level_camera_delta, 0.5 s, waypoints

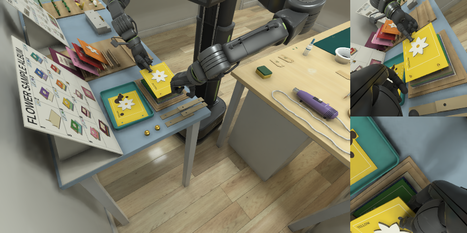R -103 497 664, 67 30 -68, -8 94 32, 0, tips 12 36 104, 20 43 106, 4 45 105, -9 36 47, -18 35 42. L 29 465 490, 0 100 0, 84 0 -55, 17, tips 14 -19 91, 14 -60 92, 5 -37 62, -9 -33 56, -18 -33 50. Base. Camera 1368, 1 77 64, 100 -1 0

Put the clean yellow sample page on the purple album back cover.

R500514500500500501500t503519490i496489495m500492496r501499500l500500500 L525550535498534502501t499500500i500499500m500500500r500500500l500500500 B501500500
